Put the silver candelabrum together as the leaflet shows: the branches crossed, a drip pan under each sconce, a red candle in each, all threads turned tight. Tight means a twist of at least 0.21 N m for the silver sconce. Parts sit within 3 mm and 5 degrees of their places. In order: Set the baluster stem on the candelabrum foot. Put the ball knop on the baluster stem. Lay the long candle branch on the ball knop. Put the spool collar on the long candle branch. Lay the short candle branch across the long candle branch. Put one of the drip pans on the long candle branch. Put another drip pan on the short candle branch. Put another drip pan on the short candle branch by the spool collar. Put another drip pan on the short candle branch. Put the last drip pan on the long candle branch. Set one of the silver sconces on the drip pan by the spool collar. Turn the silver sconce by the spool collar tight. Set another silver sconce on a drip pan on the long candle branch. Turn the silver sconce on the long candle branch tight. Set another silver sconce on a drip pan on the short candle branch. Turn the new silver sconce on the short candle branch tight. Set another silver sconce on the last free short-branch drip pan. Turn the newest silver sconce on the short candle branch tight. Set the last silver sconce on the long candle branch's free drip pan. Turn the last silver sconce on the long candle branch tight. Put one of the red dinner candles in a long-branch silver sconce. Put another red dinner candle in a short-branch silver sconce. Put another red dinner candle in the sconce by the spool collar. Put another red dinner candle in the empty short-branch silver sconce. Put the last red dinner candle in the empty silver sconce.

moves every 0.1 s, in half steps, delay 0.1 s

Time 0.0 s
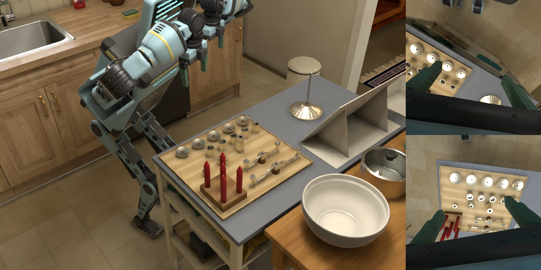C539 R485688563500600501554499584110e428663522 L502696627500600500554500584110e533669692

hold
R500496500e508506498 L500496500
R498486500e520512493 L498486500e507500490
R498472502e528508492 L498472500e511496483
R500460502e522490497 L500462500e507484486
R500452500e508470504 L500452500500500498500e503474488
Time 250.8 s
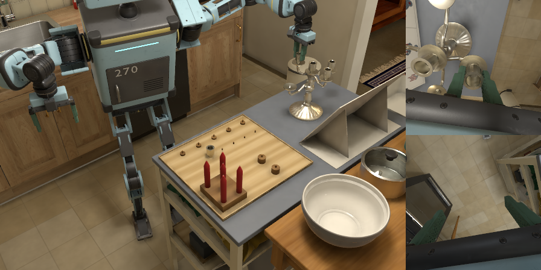C539 R372700512500600500593500538110e302660541 L594710637500600500466500594029e544658696

L500502498500612500500
L500502498500612500500
L500502498500612500500e502508500
L500502498500612500500
L500502498500612500500
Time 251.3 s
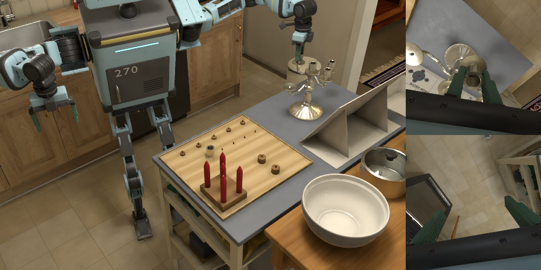C539 R372700512500600500593500538110e302660541 L594710637500600500564500577029e544660696

L500502498500612500500e502508500
L500502498500614500500
L498502498500612500500
L498502498500612500500
L498502498500612500500e502510500
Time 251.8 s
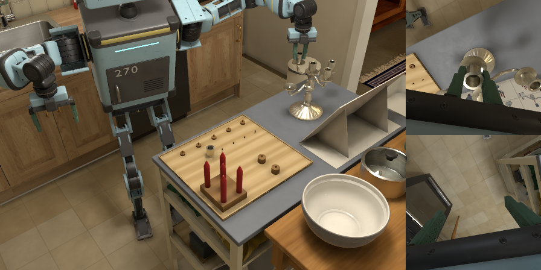C539 R372700512500600500593500538110e302660541 L594710637500600500599500483029e544661696

L498502498500614500500
L498502498500614500500
L498502498500612500500
L498502498500612500500
L498502498500612500500e502510500
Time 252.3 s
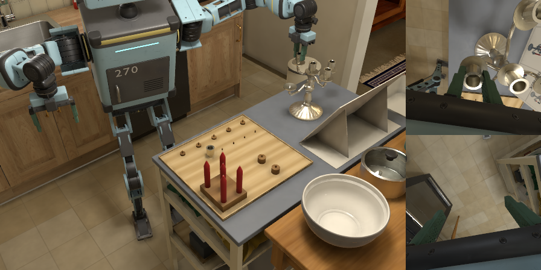C539 R372700512500600500593500538110e302660541 L594711637500600499535499406029e544662696

L498502498500612500500
L498502498500610500500
L498502498500604500500
L498502498500580500500
L498502498500540500500
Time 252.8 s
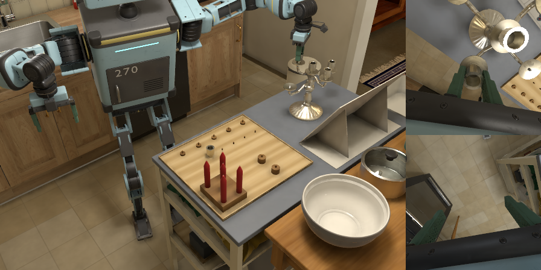C539 R372700512500600500593500538110e302660541 L594711637500600499441499419029e544664696

hold
hold
L500500500500500500500
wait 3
L500500500500500500510
hold
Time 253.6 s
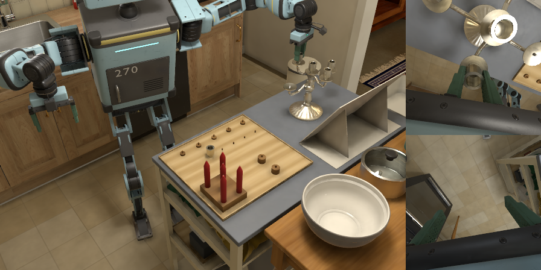C539 R372700512500600500593500538110e302660541 L594711637500600499433499426029e544663696

hold
hold
L500500500500498500500
L500500500500466500500
L498502500500422500500
L498502500500396500500
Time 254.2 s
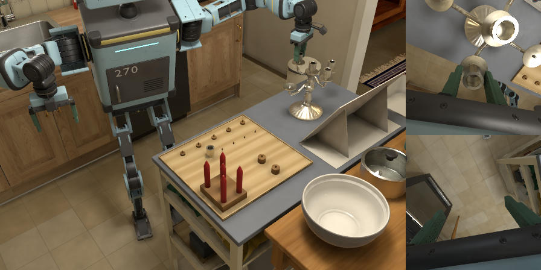C539 R372700512500600500593500538110e302660541 L594711637500600499447499415039e544663696

L500500500500388500500
L500500500500388500500e500500500
L500500500500388500500
L500500498500388500500
L500500500500388500500
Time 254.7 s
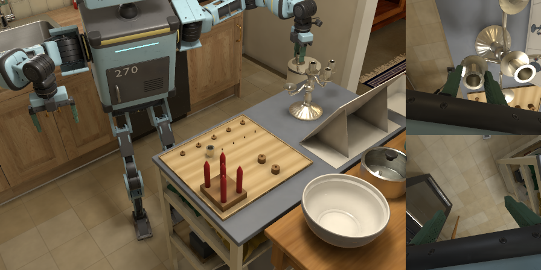C539 R372700512500600500593500538110e302661541 L594711637500600499546499411039e544662696

L500500500500388500500
L500498500500388500500e500500500
L500498500500388500500
L500500500500388500500
L500500500500388500500
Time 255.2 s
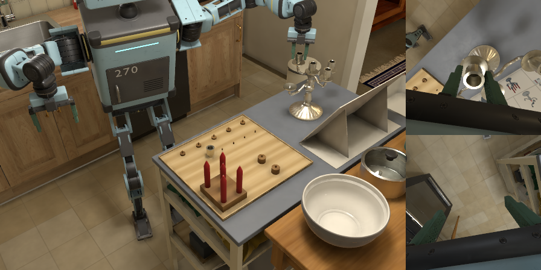C539 R372700512500600500593500538110e302660541 L594711637500600500600500495039e544660696

L500500500500388500500
L500500500500388500500e500498500
L500500500498388500500
L500500500498388500500
L500500500500388500500
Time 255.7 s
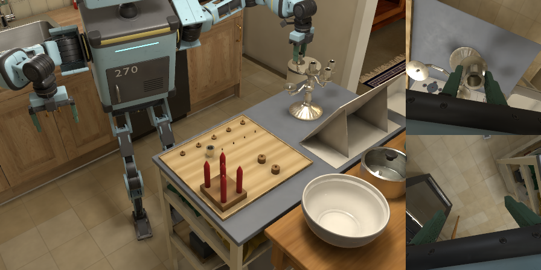C539 R372700512500600500593500538110e302660541 L594711637500600499563500577039e544659696

L500500500500388500500e500498498
L500500500500388500500
L500500500500388500500
L500498502500388500500
L500500500500388500500
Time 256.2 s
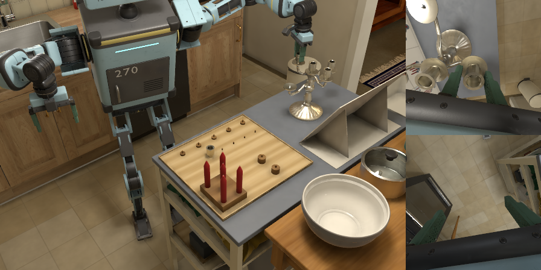C539 R372700512500600500593500538110e302661541 L594711637500600500455500590039e543656695

L500500500500388500500e500496500
L500500500500388500500
L500500500500388500500
L500500500500394500500
L500498500500404498500
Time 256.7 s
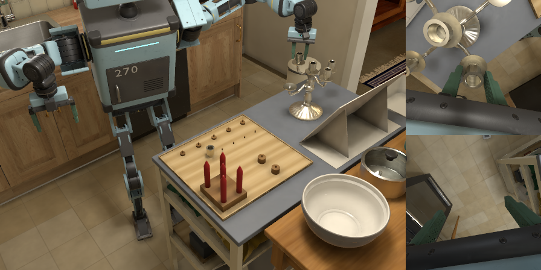C539 R372700512500600500593500538110e302660541 L594711637499600500400499507039e543654695

L500500500500434500500
L500500500500472500500
hold
L500500500500500500461
hold
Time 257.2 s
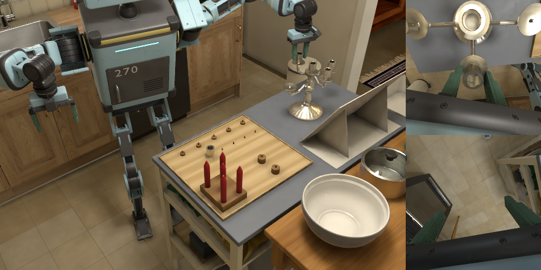C539 R372700512500600500593500538110e302660541 L594710637500600500405500469039e543653695

hold
hold
L498500500500502500500
L498500500500534500500e500510504
L498500500500578500500
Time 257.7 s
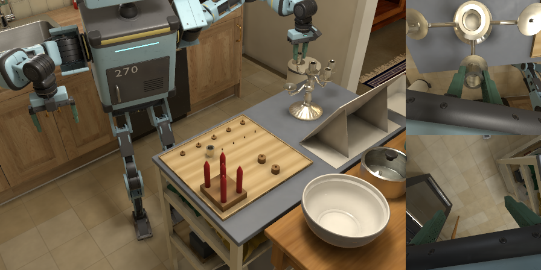C539 R372700512500600500593500538110e302660541 L594710637500600500403500478029e543654695

L498500500500606500500
L498500500500612500500
L500502500500612500500
L500502500500614500500e502514502
L500502500500612500500
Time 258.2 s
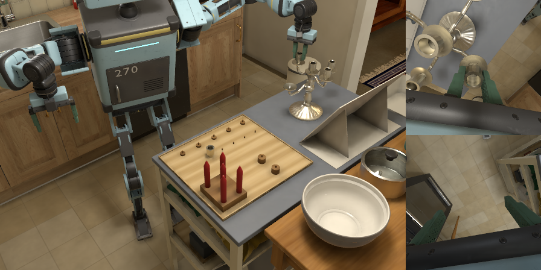C539 R372700512500600500593500538110e302660541 L594710637500600500429500571029e543656696

L500502500500612500500
L500502500500612500500
L500502500500612500500
L500502498500612500500e502514502
L500502498500612500500
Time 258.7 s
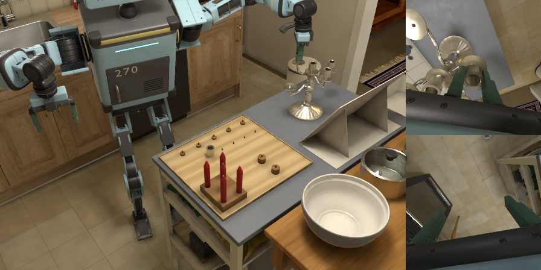C539 R372700512500600500593500538110e302660541 L594710637500600499525500597029e543658696

L500502498500614500500
L500502498500614500500
L500502498500612500500
L500502498500612500500
L500502498500612500500e502510500
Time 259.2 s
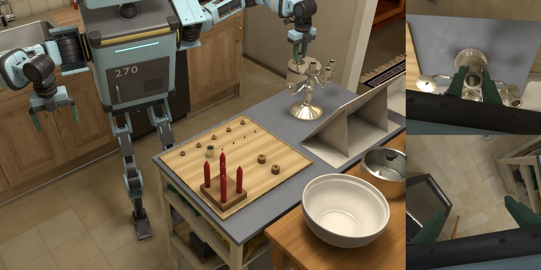C539 R372700512500600500593500538110e302660541 L594710637500600499593500537029e544659696

L498502498500612500500
L498502498500612500500
L498502498500612500500
L498502498500612500500
L498502498500614500500e502510500
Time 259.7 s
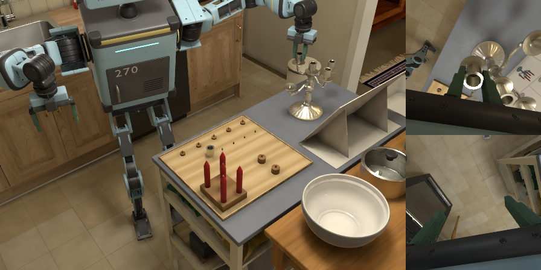C539 R372700512500600500593500538110e302661541 L594711637500600499572500431029e544661696

L498502498500614500500
L498502498500612500500
L498502498500612500500
L498502498500612500500
L498502498500606500500e500510502
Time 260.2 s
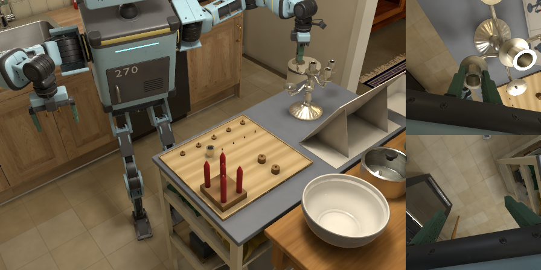C539 R372700512500600500593500538110e302661541 L594711637500600499476499403029e544662696

L498502498500594500500
L498502498500564500500
L498502498500528500500
hold
hold
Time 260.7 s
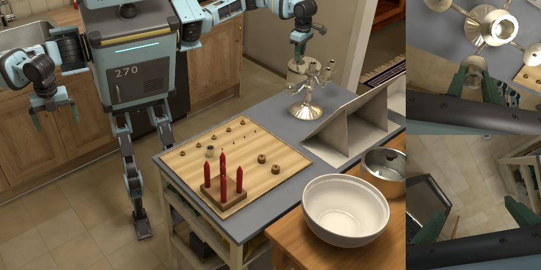C539 R372700512500600500593500538110e302661541 L594711637500600500433500425029e544663696

L500500500500500500500
hold
hold
hold
L500500500500500500510
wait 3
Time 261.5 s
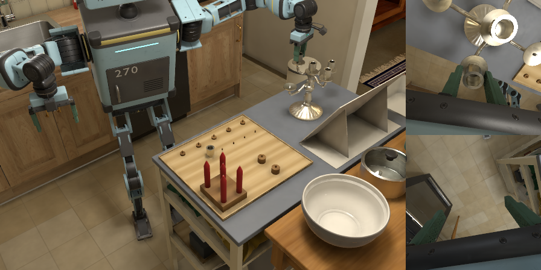C539 R372700512500600500593500538110e302661541 L594711637500600500433499426039e544663696

L500500500500490500500
L500500500500452500500
L498502500500412500500
L498502500500392500500
L500500500500388500500
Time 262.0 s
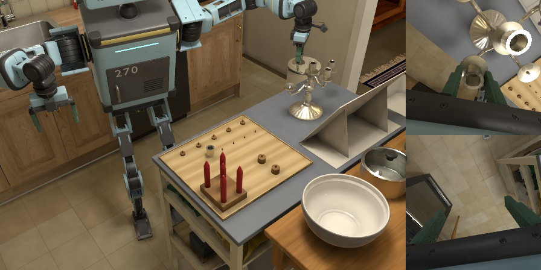C539 R372700512500600500593500538110e302661541 L594711637500600500482499402039e544662696

L500500498500388500500e500500500
L500500498500388500500
L500500500500388500500
L500500502500388500500
L500500500500388500500e500498500
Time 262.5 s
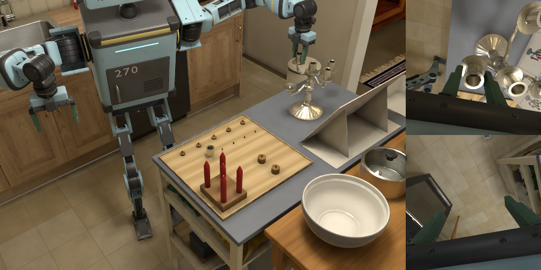C539 R372700512500600500593500538110e302661541 L594711637500600499569500427039e544661696

L500500500500388500500
L500500500500388500500
L500500500500388500500
L500500500500388500500e500498498
L500500500500388500500
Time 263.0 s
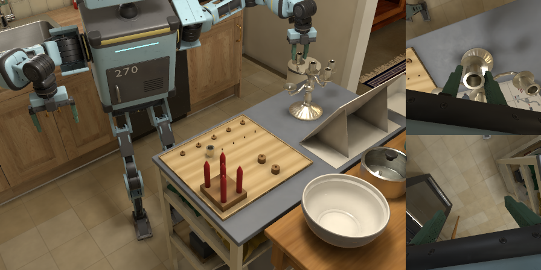C539 R372700512500600500593500538110e302661541 L594711637500600499595500533039e544659696

L500500500500388500500
L500498500500388500500
L500500500500388500500
L500500500500388500500e500498500
L500500500500388500500
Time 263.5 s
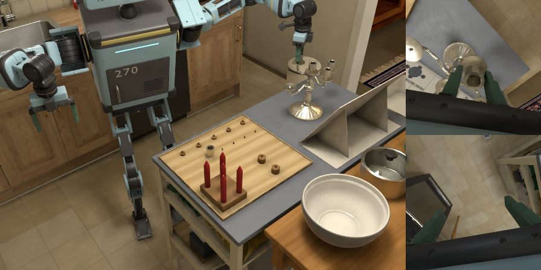C539 R372700512500600500593500538110e302661541 L594711637500600500519500598039e543658696

L500500500498388500500
L500500500500388500500
L500500500500388500500
L500502500500388500500e500496500
L500500500500392500500
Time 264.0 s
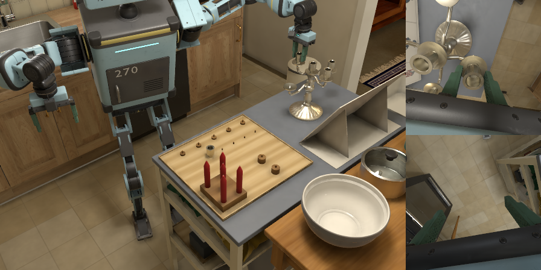C539 R372700512500600500593500538110e302661541 L594711637500600500425500566039e543656695

L500500500500408500500
L500500500500430500500
L500500500498462500500
L500500500
hold
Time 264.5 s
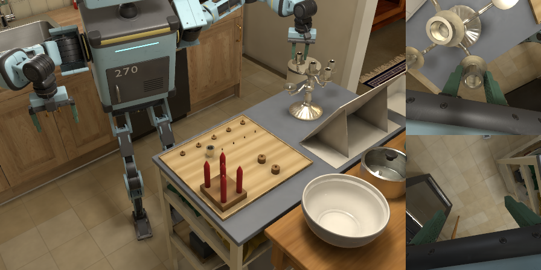C539 R372700512500600500593500538110e302660541 L594711637499600499402500519039e543654695

L500500500500500500461
hold
hold
hold
L500500500502508500500
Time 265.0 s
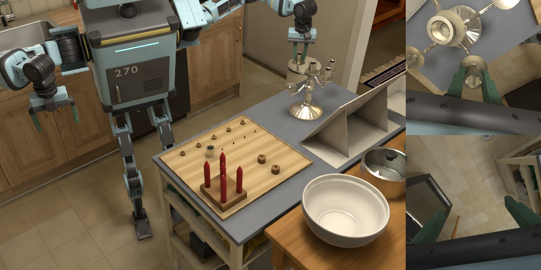C539 R372700512500600500593500538110e302660541 L594711637500600499402500519029e543654695

L500500500502546500500
L500500500500588500500
L500500500500608500500e502514502
L500500500500612500500
L500500500500610500500
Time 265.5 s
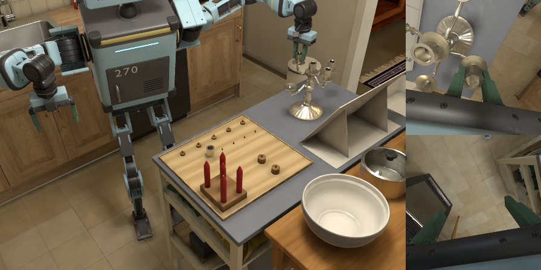C539 R372700512500600500593500538110e302661541 L594711637500600500441500581029e543656696

L500500500500610500500
L500500500500612500500
L500500500500612500500e502512502
L500500498500610500500
L500500498500610500500
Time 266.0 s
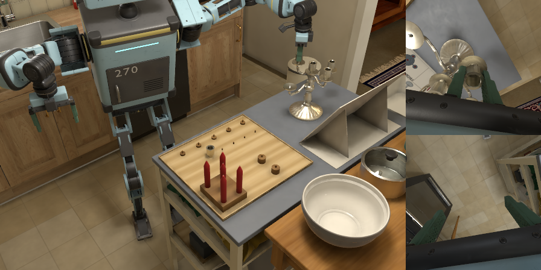C539 R372700512500600500593500538110e302660541 L594711637500600500539500592029e544658696

L500500498500612500500
L500500498500612500500
L500500498500612500500e500510502
L500500498500610500500
L500500498500610500500
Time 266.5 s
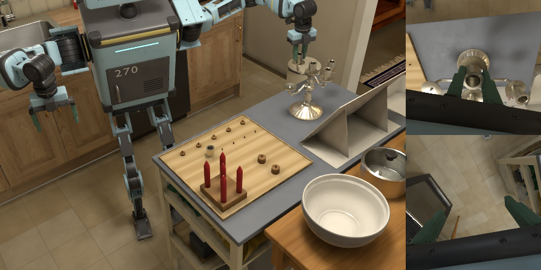C539 R372700512500600500593500538110e302661541 L594711637500600500599500514029e544660696

L500500498500612500500
L498500498500612500500e502510500
L498500498500610500500
L498500498500612500500
L498500498500606500500
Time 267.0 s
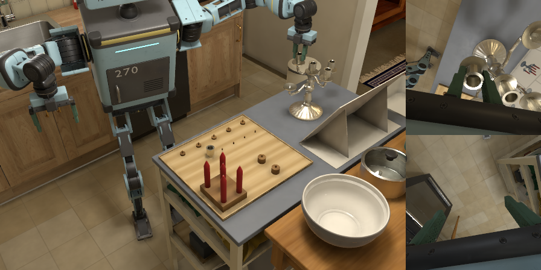C539 R372700512500600500593500538110e302661541 L594711637500600499563499422029e544661696

L498500498500582500500
L498500498500552500500
L498500498500526500500
L500500500500486500500
hold
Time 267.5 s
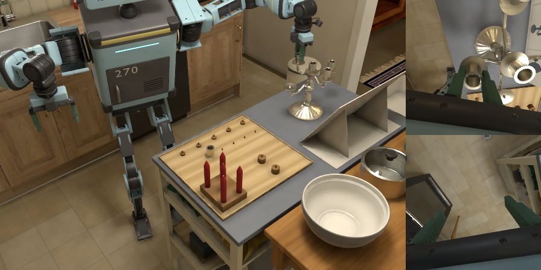C539 R372700512500600500593500538110e302661541 L594711637500600500531500405029e544661696

hold
hold
hold
L500500500500498500517
hold
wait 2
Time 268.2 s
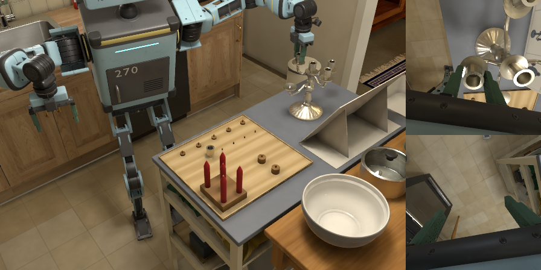C539 R372700512500600500593500538110e302661541 L594711637500600500534500406046e544661696

hold
hold
L481494487500496500500
L458492474500490500500
L436498460500486500500
L419510451500484500500
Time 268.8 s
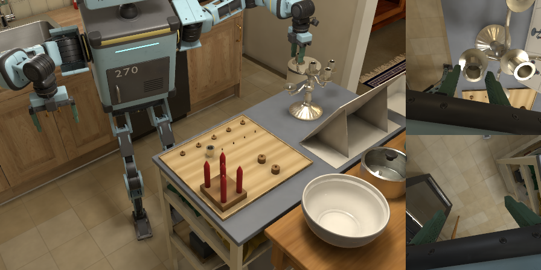C539 R372700512500600500593500538110e302661541 L588710634500600500539499408046e543660697

L411516445500484500500
L411520443498484500500e509510489
L413522443498482502500
L412522441500482502500
L414524441500482502500
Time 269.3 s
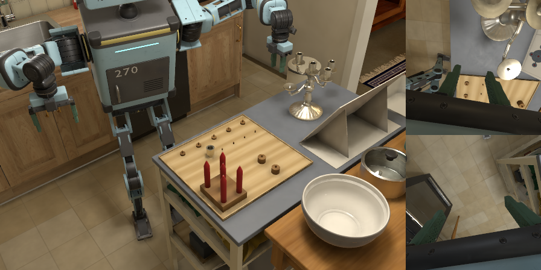C539 R372700512500600500593500538110e302661541 L565715619500600499553499415046e546662693

L416524437500484502500
L420524430500484502500
L430522426500482500500
L445522421500482500500
L459520416498484500500
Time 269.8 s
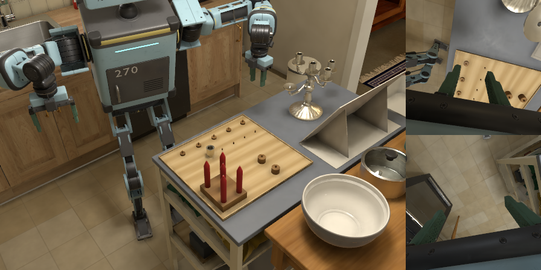C539 R372700512500600500593500538110e302661541 L545720603500600500565500424046e555669679

L459520412498484500500
L451522411500484500500e520554389
L441524413500482500500
L433522420500482500500
L428524424500484500500
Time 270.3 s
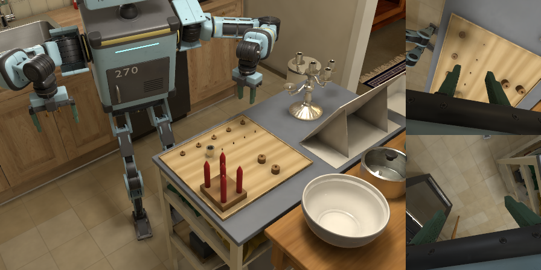C539 R372700512500600500593500538110e302661541 L530727578500600500577500436046e561687644

L428524426500484500500
L426526428500482500500
L426528428498482500500
L428534432498482500500
L430542434498484500500
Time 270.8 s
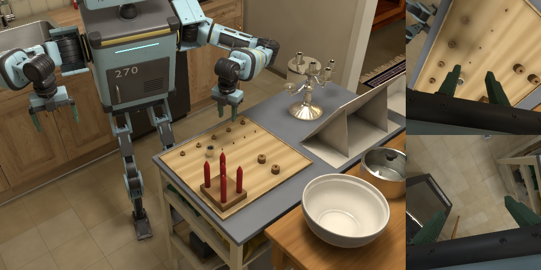C539 R372700512500600500593500538110e302661541 L510734558500600500586500450046e553697617

L439552441500484500500
L449558453500486500500
L468556470498488500500e475522475
L485546487498492500500
L496524496
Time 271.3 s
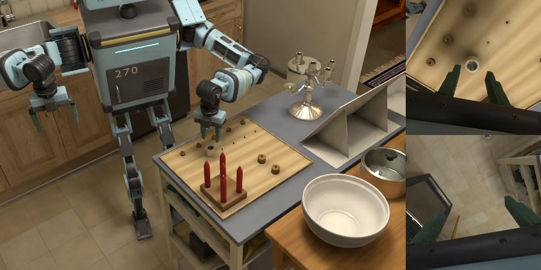C539 R372700512500600500593500538110e302660541 L497748545500600500592500462046e544705606

L498510500
hold
hold
L502514500
L502530500
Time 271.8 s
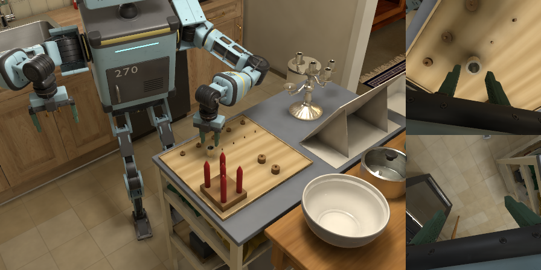C539 R372700512500600500593500538110e302661541 L497751545500600500593500462046e544706606

L502542500
L500542500
L500536500
L500526500
L500514500
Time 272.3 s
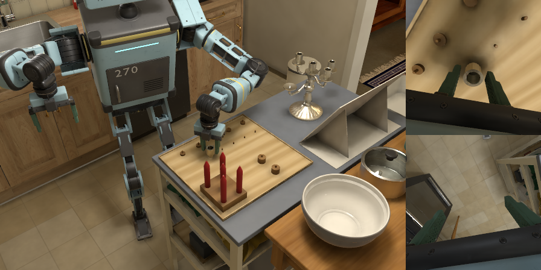C539 R372700512500600500593500538110e302661541 L497761545500600500593500462046e543710607

hold
hold
L500500500500500502460
L500500500500500502460
L500500500500500500460
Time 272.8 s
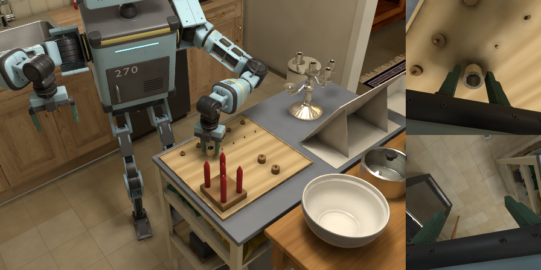C539 R372700512500600500593500538110e302661541 L497761545499600500593501462031e543710608

L500500500500500500469
hold
hold
L500484500
L502466502500498500500
L517446509500488498500
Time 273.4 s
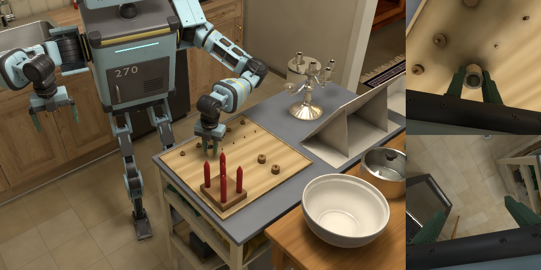C539 R372700512500600500593500538110e302661541 L497758545499600500593501463030e544709608

L535436522500478500500
L556434535500470500500
L569444546500468500500
L577450550500468500500
L579454552502468500500
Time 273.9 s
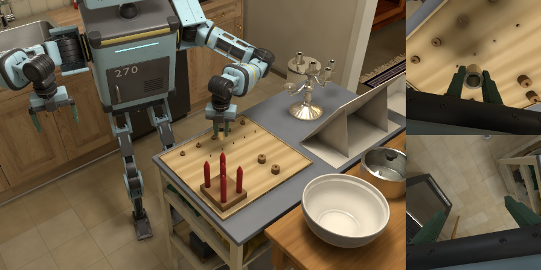C539 R372700512500600500593500538110e302661541 L512742555500600499599500488029e553701620

L581458551502468500500e534458574
L581460551502468500500
L581458551500468500500
L581460553500468500500
L581460553500468500500
